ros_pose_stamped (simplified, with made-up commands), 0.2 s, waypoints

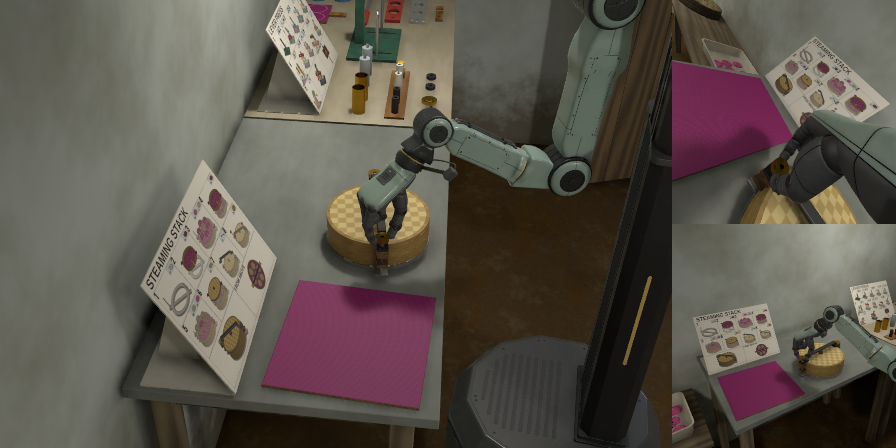R 464 235 113, 0 0 -100, 75 66 0, 12, tips 20 35 149, 21 79 150, 9 54 76, -14 51 67. Base. Camera 175 1644 1214, 22 -77 -60, -96 -27 0
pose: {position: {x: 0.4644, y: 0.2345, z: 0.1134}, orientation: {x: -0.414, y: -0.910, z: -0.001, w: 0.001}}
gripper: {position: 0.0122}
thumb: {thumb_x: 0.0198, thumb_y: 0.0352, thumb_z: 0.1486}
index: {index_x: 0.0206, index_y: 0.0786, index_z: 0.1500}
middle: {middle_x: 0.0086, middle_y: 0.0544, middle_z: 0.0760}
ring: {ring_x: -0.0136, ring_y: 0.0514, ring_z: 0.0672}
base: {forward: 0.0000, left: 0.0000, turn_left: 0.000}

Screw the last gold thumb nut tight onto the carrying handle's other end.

pose: {position: {x: 0.4624, y: 0.2340, z: 0.1134}, orientation: {x: -0.415, y: -0.910, z: -0.002, w: 0.001}}
gripper: {position: 0.0000}
thumb: {thumb_x: 0.0207, thumb_y: 0.0472, thumb_z: 0.1457}
index: {index_x: 0.0217, index_y: 0.0668, index_z: 0.1471}
middle: {middle_x: 0.0086, middle_y: 0.0545, middle_z: 0.0761}
ring: {ring_x: -0.0136, ring_y: 0.0514, ring_z: 0.0671}
